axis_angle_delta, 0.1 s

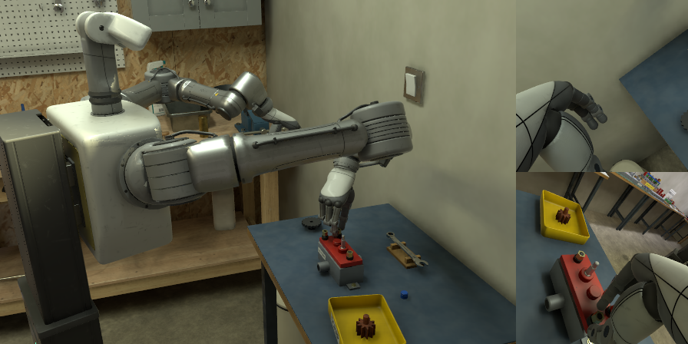R 534 -183 85, 0 2 -100, -93 -37 -1, 10, tips 16 32 134, 17 70 136, 7 47 79, -11 44 70. L 603 129 182, 0 0 -100, -95 31 0, 69, tips 12 -8 134, 25 -93 136, 7 -93 135, -11 -43 71. Base. Camera -232 -1016 692, 50 78 -37, 83 -55 -4

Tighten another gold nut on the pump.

right position: 0.0 0.0 0.0; rotation: -0.03 -0.02 1.00 29.5; gripper: 1.0; thumb: 0.0 0.0 0.0; index: 0.0 0.0 0.0; middle: 0.0 0.0 0.2; ring: 0.0 -0.1 0.1
left position: 0.0 0.0 0.0; gripper: 6.9; thumb: 0.0 0.0 0.0; index: 0.0 0.0 0.0; middle: 0.0 0.0 0.0; ring: 0.0 0.0 0.0
base: 0.0 0.0 0.0
